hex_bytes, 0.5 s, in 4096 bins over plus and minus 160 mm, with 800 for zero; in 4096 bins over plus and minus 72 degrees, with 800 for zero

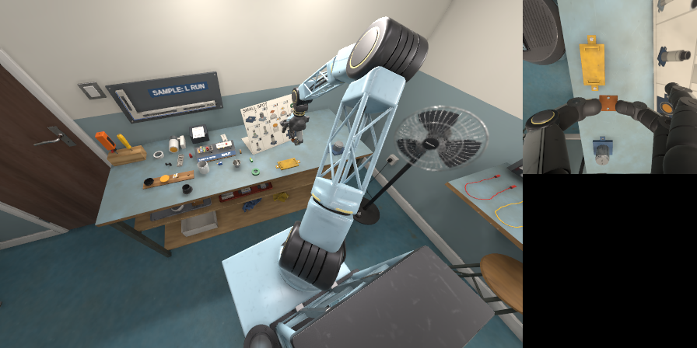R 196 702 808, 0 100 0, -26 0 97, 20, tips 0 -25 157, 30 100 173, 0 19 160, -30 101 173. Base. Camera 857, 0 79 62, 100 0 0

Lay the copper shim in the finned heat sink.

1CC7CC82E8047F87F0F5C800800800800800800800800800800800800800800800
